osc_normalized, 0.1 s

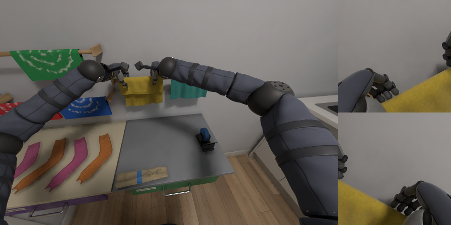R 722 85 1166, 45 29 -84, 86 12 50, 46, tips 15 17 124, 21 77 125, 4 78 125, -12 78 121, -27 80 109. L 703 223 1166, 51 -15 -85, -86 -13 -50, 46, tips 14 -17 124, 21 -77 125, 4 -77 125, -13 -78 121, -28 -80 109. Base. Head 0 39. Camera 136 0 1406, 78 0 -63, 0 -100 0

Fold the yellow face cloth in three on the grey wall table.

[0.000, 0.000, 0.000, 0.000, 0.000, 0.000, 0.04, 0.000, 0.000, 0.000, 0.000, 0.000, 0.000, 0.000, 0.000, 0.000, 0.000, 0.000, 0.000, 0.000, 0.000, 0.000, 0.000, 0.000, 0.000, 0.000, 0.000, 0.000, 0.06, 0.000, 0.000, 0.000, 0.000, 0.000, 0.000, 0.000, 0.000, 0.000, 0.000, 0.000, 0.000, 0.000, 0.000, 0.000, 0.000, 0.000, 0.000, 0.000, 0.000]
